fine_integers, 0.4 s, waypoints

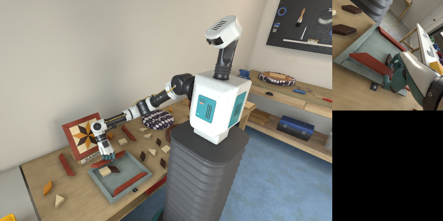R 302 -466 50, 1 0 -100, 4 100 0, 14, tips 17 27 106, 17 67 108, 6 45 63, -10 42 56, -22 42 51. Base. Camera 678 330 884, -64 -60 -48, -71 71 7
30181,-46559,4966,575,31307,0,1412,1719,2653,10639,1745,6670,10790,632,4460,6284,-1012,4231,5588,-2208,4207,5079,0,0,0

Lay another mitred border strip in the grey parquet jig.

29753,-46886,4376,5,31381,-36,0,1725,3207,10388,1849,5984,10543,632,4463,6275,-1062,4183,5646,-2170,4208,5066,10,5,0
